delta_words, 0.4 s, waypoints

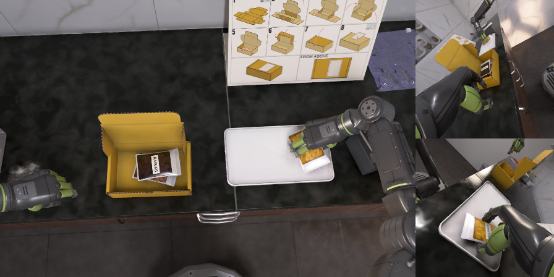R 298 973 307, -4 100 0, -98 -4 -18, 59, tips 15 11 124, 23 82 125, 6 87 125, -10 40 63, -21 40 57. L -339 874 151, 20 98 9, -91 21 -36, 18, tips 15 -24 124, 15 -69 125, 7 -44 74, -10 -40 67, -22 -39 59. Base. Camera 1842, 1 94 33, 100 -1 0

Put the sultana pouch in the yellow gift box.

R left 2 down 1 near 1 tipnear 1 tipleft 2 close 16t500512500i500494500m500494500r500501497l500501498 L right 0 tipaway 0 open 1t500500500i500500500m500500500r500500500l501500499 B500500500
